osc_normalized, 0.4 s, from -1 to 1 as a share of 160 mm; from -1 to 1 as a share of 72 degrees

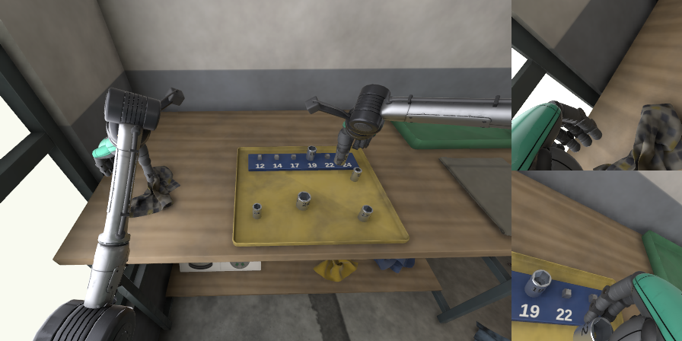R 590 -233 88, 0 1 -100, 90 -43 0, 22, tips 15 26 124, 24 63 125, 5 63 126, -10 40 58, -21 40 53. L 508 264 114, 0 1 -100, -50 -87 -1, 60, tips 15 -9 124, 21 -84 126, 4 -85 125, -12 -85 122, -28 -87 109. Base. Head -1 39. Camera 128 -1 489, 71 -1 -70, -1 -100 0

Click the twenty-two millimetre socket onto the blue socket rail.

[0.390, 0.024, -0.027, 0.002, 0.001, -0.038, 0.85, 0.000, 0.000, 0.000, 0.000, 0.000, 0.000, 0.000, 0.000, 0.000, -0.005, 0.010, -0.011, -0.001, 0.004, -0.007, 0.000, 0.000, 0.000, 0.000, 0.000, 0.000, -0.25, 0.000, 0.000, 0.000, 0.000, 0.000, 0.000, 0.000, 0.000, 0.000, 0.000, 0.000, 0.000, 0.000, 0.000, 0.000, 0.000, 0.000, 0.000, 0.000, 0.000]
